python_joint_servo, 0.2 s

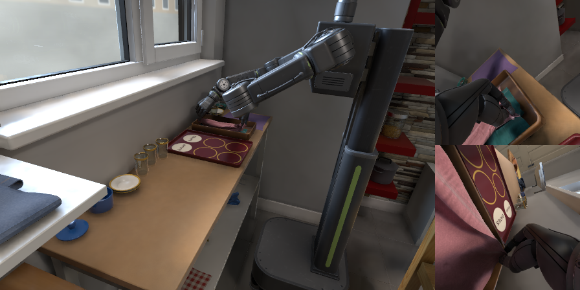R joints 55 28 -76 70 89 -32 -75, 611 -57 59, 48 6 -88, 0 100 7, 0, tips 13 32 104, 15 44 104, 5 38 53, -9 36 47, -18 35 43. L joints 56 22 -88 101 -117 55 168, 381 -61 60, 0 11 -99, -1 99 11, 0, tips 6 -42 99, 16 -35 101, 5 -38 53, -9 -36 47, -18 -35 43. Torso joints 773. Base. Camera 114 1102 514, 29 -86 -43, -94 -34 5
right.servo_j([0.966, 0.489, -1.335, 1.216, 1.553, -0.550, -1.305])
right.gripper.move(0.000)
right.move_thumb(0.013, 0.032, 0.104)
right.move_index(0.015, 0.044, 0.104)
right.move_middle(0.005, 0.038, 0.053)
right.move_ring(-0.009, 0.036, 0.047)
right.move_little(-0.018, 0.035, 0.043)
left.servo_j([0.976, 0.381, -1.543, 1.756, -2.046, 0.952, 2.935])
left.gripper.move(0.000)
left.move_thumb(0.006, -0.042, 0.099)
left.move_index(0.016, -0.035, 0.101)
left.move_middle(0.005, -0.038, 0.053)
left.move_ring(-0.009, -0.036, 0.047)
left.move_little(-0.018, -0.035, 0.043)
torso.move(0.773)
base.move(0.000, 0.000, 0.000)

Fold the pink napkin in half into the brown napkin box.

right.servo_j([0.982, 0.512, -1.340, 1.262, 1.528, -0.560, -1.255])
right.move_thumb(0.015, 0.052, 0.095)
right.move_index(0.017, 0.026, 0.095)
right.move_ring(-0.009, 0.035, 0.048)
right.move_little(-0.017, 0.034, 0.043)
left.servo_j([0.991, 0.388, -1.534, 1.788, -2.038, 0.975, 2.954])
left.move_thumb(0.015, -0.051, 0.096)
left.move_index(0.018, -0.026, 0.095)
